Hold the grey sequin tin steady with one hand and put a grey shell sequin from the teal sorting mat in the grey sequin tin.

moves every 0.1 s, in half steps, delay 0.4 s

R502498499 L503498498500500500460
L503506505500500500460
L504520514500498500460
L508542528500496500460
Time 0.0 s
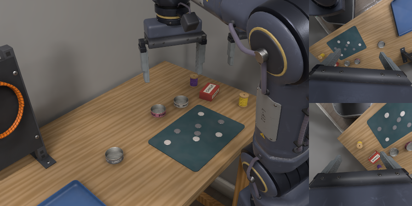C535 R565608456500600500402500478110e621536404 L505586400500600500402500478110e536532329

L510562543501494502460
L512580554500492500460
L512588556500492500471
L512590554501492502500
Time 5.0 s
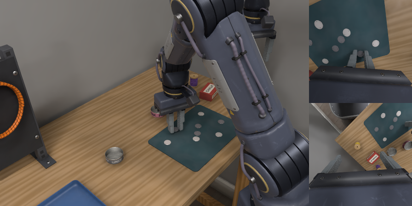C535 R563609455498600499402498481110e621536404 L508647427500600500408500462019e517535370

R402516445481538523500 L404486444
R399518443480538524500 L406494443
R401520444477536524500 L414502450
R403522443474536523500 L436510462
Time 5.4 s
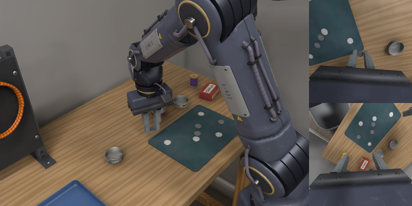C535 R546612446483598492402483505068e616537403 L488638416501600500408501462019e519533361

R401524444473536521500 L459516476
R400524445472536522500e455530495 L483512487
R400526445470534521500
R401528444468532520500 L502498499
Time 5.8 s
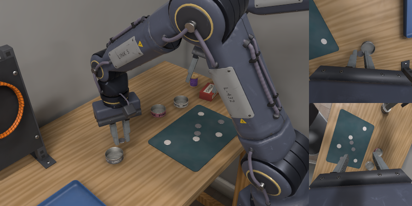C535 R524616434464592484411471536068e609541402 L468638404501600500408501462019e516534360

R401530444468532520500
R403536447465530519500
R406540448464528518500
R412544453466526517500
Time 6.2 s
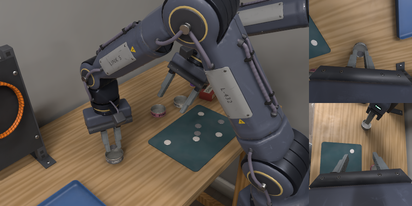C535 R502622421446581477428471563068e600547401 L465640402501600500408500462019e514536362

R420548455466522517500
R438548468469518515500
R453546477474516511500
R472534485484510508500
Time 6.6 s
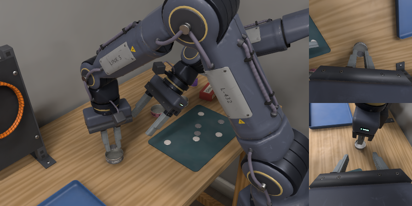C535 R480630410431567471448483583068e590558402 L465640402500600500408500462019e514536362

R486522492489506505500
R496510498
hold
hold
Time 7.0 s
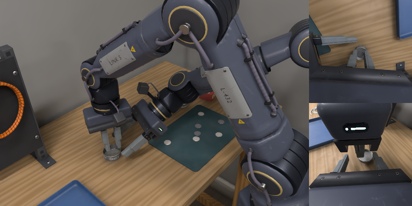C535 R468640404423555468459497591068e582572407 L465640402500600500408500462019e514536362

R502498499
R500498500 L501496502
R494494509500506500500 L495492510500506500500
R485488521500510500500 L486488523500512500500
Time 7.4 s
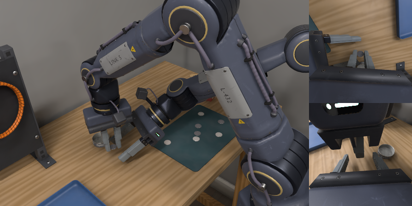C535 R466643403421552467462501592068e581576408 L465640402500600500408500462019e514536362

R477488535500516500500 L476488536500516500500
R470490547500520500500 L468490548501520502500
R467496549501522502500 L466498552501522502500
R467502546501522502500 L468504551500522500500
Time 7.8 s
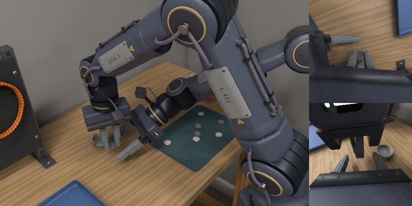C535 R465643404420552469464501593068e580576408 L464639404500600500407500464019e514536362

R473508540501520502500 L474508542500518500500
R480508529501514502500 L481508530501514502500
R491504512500508500500 L492504514
L498500504
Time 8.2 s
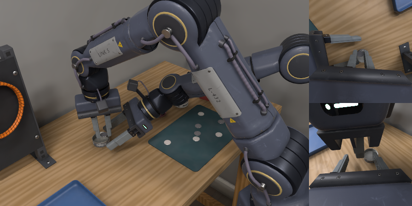C535 R459641413417552479476501597068e577581405 L457638413500600500403500477019e509540368

hold
hold
hold
hold
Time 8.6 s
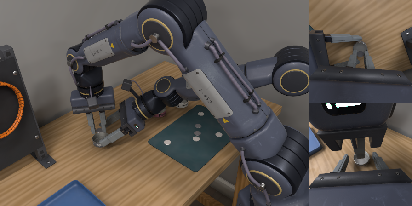C535 R454643420415552488487501599068e574587403 L453640420500600500401500487019e504544373

R504496500
hold
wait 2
R502506499
R499514498
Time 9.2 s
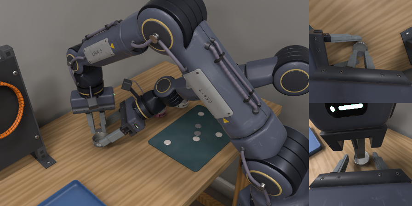C535 R454643420415552489487500599068e574587403 L453640420500600500401500487019e504544373

R497516499
R496516498501500502497
R497512499
R499506498500500500500
R502502499
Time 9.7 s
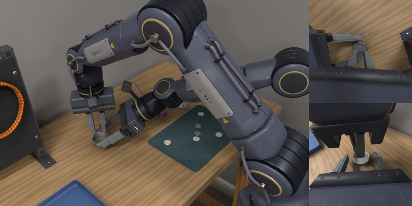C535 R454645420415552489487501599068e574588403 L453640420500600500401500487019e504544373

R503500498500500500497
hold
R503498498500500500497
hold
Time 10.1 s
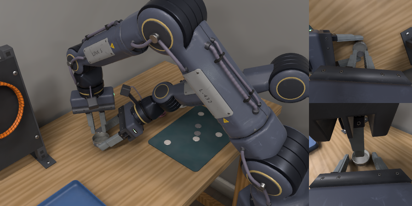C535 R453648420415552489487500599066e573592403 L453640420500600500401500487019e504544373

R502498499500500500497
hold
R503498498501500502497
hold
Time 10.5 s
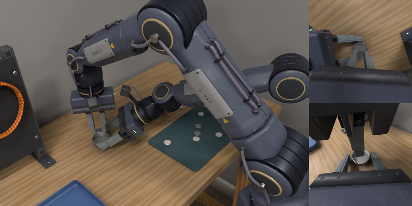C535 R453648420415552489487501599060e573592403 L453640420500600500401500487019e504544373

R503496498500500500497
hold
R502498499500500500497
hold
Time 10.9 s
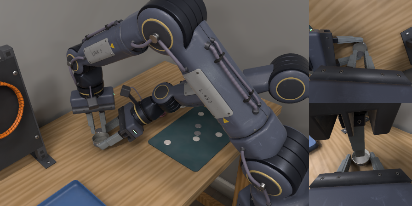C535 R453648420415551489487500599054e573592403 L453640420500600500401500487019e504544373

hold
L503500498
L503512498
R503500498 L503522498
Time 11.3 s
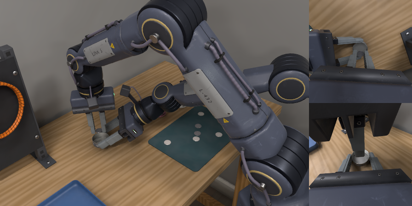C535 R452648420415552489487500599050e573592403 L453640420500600500401500487019e504544373

L503518498
hold
L502498499
hold
hold
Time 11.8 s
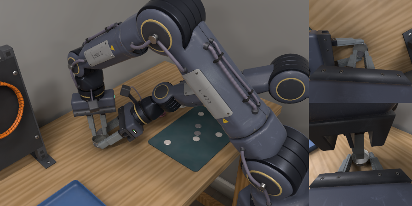C535 R452648420415552489487500599050e573592403 L453642420500600500401500487019e503544374

L503502498
L505506497
L504508495
L502508496
L502510499
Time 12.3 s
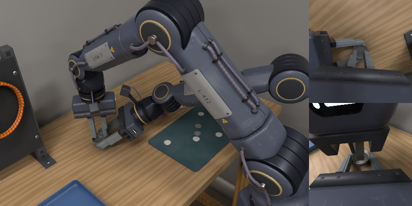C535 R452648420415551489487500599050e573592403 L453644420500600500401500487019e503545374

L503510501
L502508499
L502508499
L502508499
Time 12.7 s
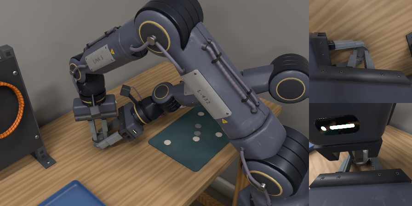C535 R452648420415551489487500599050e573592403 L453646419500600500401500487019e503545374

L503508498500500500503
L503504498
hold
L502500499
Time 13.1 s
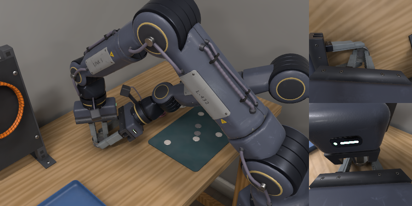C535 R452648420415551489487500599050e573592403 L453649420500600500401500487019e502546375

R502498499 L502498499
hold
hold
R503498498
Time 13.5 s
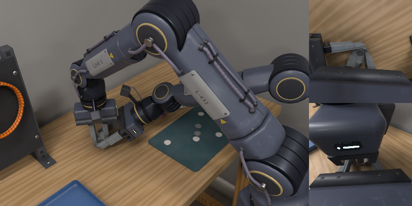C535 R452648420415551489487500599050e573592403 L453650419500600500401500487022e502546376

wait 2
L504492500
L504484500
L504472500
L502460499
L500446496
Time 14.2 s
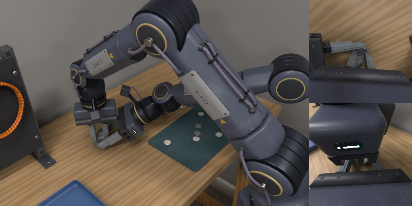C535 R452648420415552489487500599050e573592403 L453650419500600500401500487022e501546376

R502500499500500500525 L498440489500500500538
L492436484
L486436478
L485442476
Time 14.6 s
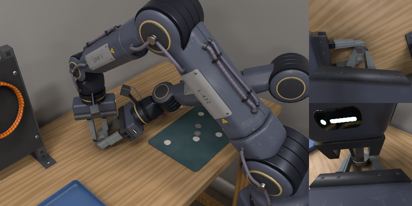C535 R452648420415552488487501599050e573592403 L453644419500600500401500487022e503545374

L485448476
L489458479
R504494500 L491466482
R510486501 L494476487
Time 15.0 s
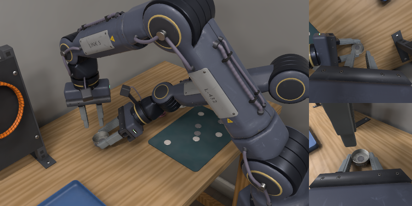C535 R452648420415552488487501599050e573593403 L451632416500600500401500487029e507541370

R515474502 L497486492
R527456502 L500492496
R540438503
R550426504
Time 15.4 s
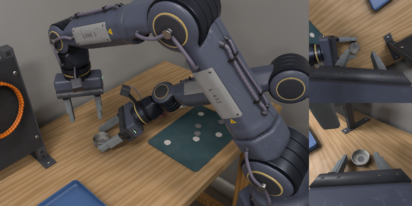C535 R452648420415552488487501599075e573592403 L448622412500600500401500487060e509539367

R550430504
R541446505
R528466504
R514484500
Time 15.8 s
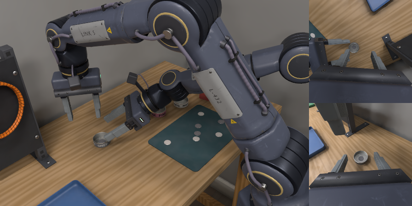C535 R458639421415551489487501599075e577580405 L447621411500600500401500487060e509539367

hold
R503498498
hold
hold
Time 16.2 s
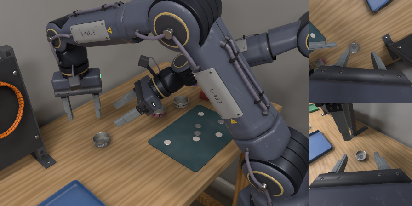C535 R466627422415551488487501599075e585567406 L448621411500600500401500487060e509539367

hold
hold
hold
hold
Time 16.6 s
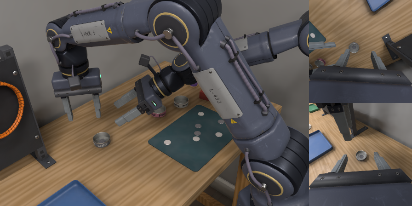C535 R466627422415552488487501599075e585566406 L448621411500600500401500487060e509539367

hold
hold
hold
hold
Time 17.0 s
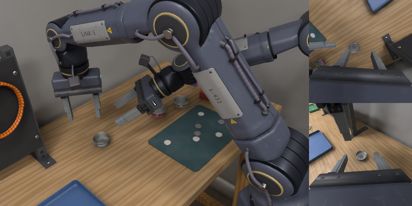C535 R466627422415552488487501599075e585566406 L448621411500600500401500487060e509539367

done
